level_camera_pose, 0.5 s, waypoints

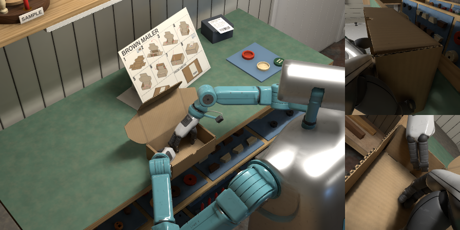R 35 1400 1285, -1 100 1, -85 0 -53, 56, tips 16 11 125, 20 82 125, 4 82 125. L -74 1377 1200, -54 66 52, -70 -1 -71, 5, tips 18 -38 122, 21 -57 124, 4 -59 123. Base. Camera 2197, 0 69 72, 100 1 0
R509850571499600501415500447056t500500500i500500500m500500500 L482844550446566552430499429005t500500500i500500500m500500500 B500500500

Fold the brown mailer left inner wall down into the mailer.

R510855572502600501415503447055t501501500i502501500m499501501 L481842551446566553430499429000t498478491i499516494m500508497
